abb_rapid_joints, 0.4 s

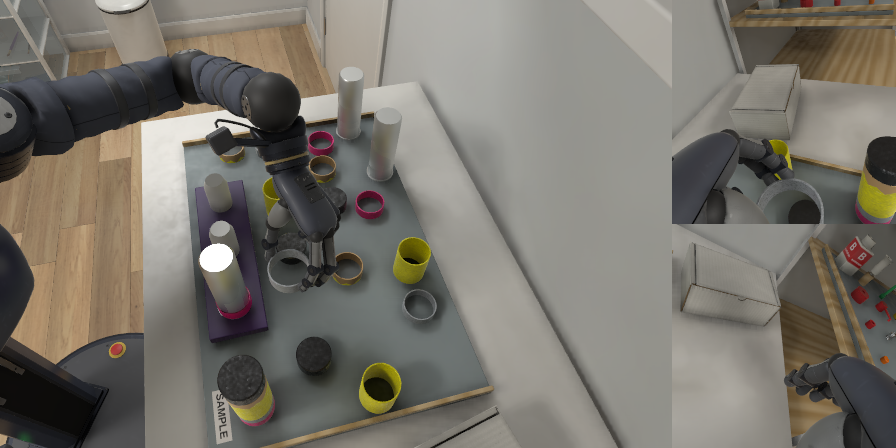R joints 90 57 -68 130 69 -95 68, 465 -197 253, 0 0 -100, 100 0 0, 96, tips 15 -12 123, 21 106 124, 4 106 125, -13 107 122, -28 104 102. L joints 54 60 -36 114 91 -72 29, 487 188 224, -19 -42 -89, -91 42 0, 53, tips 15 -13 124, 24 -80 126, 6 -81 125, -10 -43 56, -22 -42 51. Torso joints 624. Base. Camera 604 -95 772, -11 56 -83, 98 22 2
T_ROB_R: MoveAbsJ [90.2,57.0,-67.6,129.7,69.3,-94.9,68.0], vmax, fine, tool0;
T_ROB_R: g_MoveTo 96.0;
T_ROB_R: Set_thumb [14.9,-12.0,123.1];
T_ROB_R: Set_index [21.1,105.6,124.2];
T_ROB_R: Set_middle [3.9,106.3,125.3];
T_ROB_R: Set_ring [-12.5,106.7,121.6];
T_ROB_R: Set_little [-28.2,104.3,102.2];
T_ROB_L: MoveAbsJ [53.7,60.2,-35.7,114.4,91.3,-72.1,29.3], vmax, fine, tool0;
T_ROB_L: g_MoveTo 52.9;
T_ROB_L: Set_thumb [14.9,-12.7,124.4];
T_ROB_L: Set_index [23.8,-79.9,125.6];
T_ROB_L: Set_middle [6.4,-81.3,125.3];
T_ROB_L: Set_ring [-10.0,-42.9,55.9];
T_ROB_L: Set_little [-21.9,-41.5,51.2];
Set_torso [624.0];
Set_base [0.0,0.0,0.0];

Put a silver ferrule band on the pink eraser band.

T_ROB_R: MoveAbsJ [90.3,57.0,-67.6,129.7,69.4,-95.0,67.9], vmax, fine, tool0;
T_ROB_L: MoveAbsJ [49.4,71.2,-29.9,124.5,107.8,-71.4,20.7], vmax, fine, tool0;
T_ROB_L: g_MoveTo 38.0;
T_ROB_L: Set_thumb [16.0,-26.7,123.5];
T_ROB_L: Set_index [22.8,-72.6,125.3];
T_ROB_L: Set_middle [6.3,-74.9,124.3];
T_ROB_L: Set_ring [-10.1,-43.2,55.8];
T_ROB_L: Set_little [-21.5,-41.5,51.1];
Set_torso [623.0];
Set_base [-0.1,0.0,0.0];
